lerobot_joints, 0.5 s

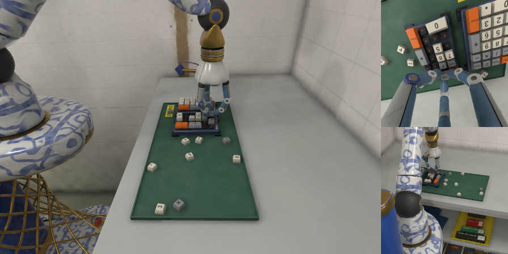R joints -11 41 -4 83 3 56 -38, 589 78 60, -1 -1 -100, 71 70 -1, 15, tips 0 -16 146, 13 7 147, -14 7 146. Torso joints 498. Base. Camera 554 -497 372, -4 84 -54, 100 3 -3
{"j1.pos": -11.1, "j2.pos": 41.5, "j3.pos": -3.8, "j4.pos": 83.4, "j5.pos": 2.6, "j6.pos": 55.7, "j7.pos": -38.0, "grip.pos": 11, "thumb_x.pos": 0.0, "thumb_y.pos": -15.9, "thumb_z.pos": 146.4, "index_x.pos": 13.1, "index_y.pos": 7.3, "index_z.pos": 146.5, "middle_x.pos": -13.8, "middle_y.pos": 7.5, "middle_z.pos": 146.2, "t1.pos": 498.0, "forward.pos": 0.0, "left.pos": 0.0, "turn_left.pos": 0.0}

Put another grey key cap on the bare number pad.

{"j1.pos": -11.2, "j2.pos": 41.8, "j3.pos": -3.8, "j4.pos": 83.8, "j5.pos": 2.6, "j6.pos": 55.0, "j7.pos": -38.0, "grip.pos": 0, "thumb_x.pos": 0.0, "thumb_y.pos": -13.0, "thumb_z.pos": 145.1, "index_x.pos": 8.7, "index_y.pos": 4.9, "index_z.pos": 144.4, "middle_x.pos": -10.5, "middle_y.pos": 5.2, "middle_z.pos": 144.5, "t1.pos": 498.0, "forward.pos": 0.0, "left.pos": 0.0, "turn_left.pos": 0.0}
